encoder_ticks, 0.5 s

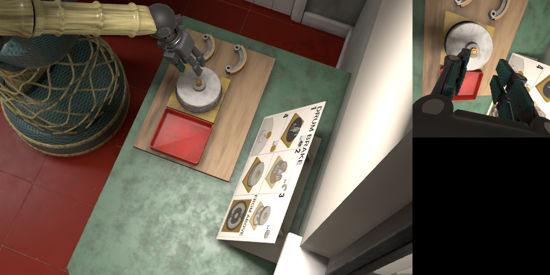R joints 158 13 40 109 -38 -46 133, 677 30 228, 31 13 -94, 93 16 33, 45. Torso joints 436. Camera 1115 -612 1766, -17 29 -94, 85 53 1
3843,2198,2498,3284,1619,1522,3563,45,436

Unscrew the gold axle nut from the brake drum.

3813,2183,2497,3262,1637,1489,3546,38,436
